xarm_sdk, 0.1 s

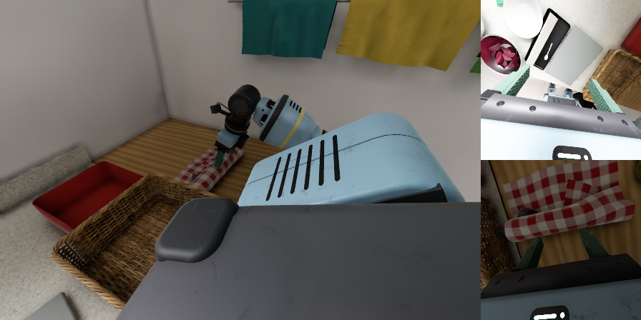R 331 -600 992, 33 -5 -94, -15 -99 0, 70. L 484 123 1354, 0 0 -100, 0 -100 0, 110. Base. Head -72 36. Camera 109 -83 1389, 25 -77 -59, -95 -31 0
right.set_servo_cartesian([330.9, -599.6, 992.4, 179.9, -19.5, -8.6])
right.set_gripper_position(544)
left.set_servo_cartesian([483.6, 123.0, 1354.3, 179.7, -0.2, 0.1])
left.set_gripper_position(850)
base.move(0.0, 0.0, 0.0)
head.move(-72.0, 36.1)

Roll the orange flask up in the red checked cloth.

right.set_servo_cartesian([322.1, -598.3, 973.4, 180.1, -19.5, -8.5])
left.set_servo_cartesian([483.5, 122.9, 1354.4, 179.7, -0.2, 0.1])
base.move(-0.1, 0.0, 0.0)
